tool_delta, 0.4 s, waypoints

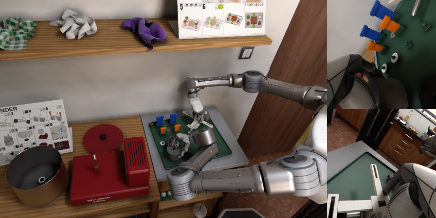R 285 1002 1020, 5 100 0, 36 -2 -93, 18, tips 15 28 133, 16 77 135, 7 48 68, -11 46 60. L 140 1035 791, -40 88 -26, 57 1 -82, 71, tips 11 -7 134, 26 -94 135, 7 -95 135, -11 -47 60. Base. Camera 1915, 5 67 74, 100 -7 0

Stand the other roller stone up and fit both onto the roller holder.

R530480501500501500485t505540483i507457481m500500500r500499501 L535482442501547486486t505450488i498527497m500524496r500500500 B500500500
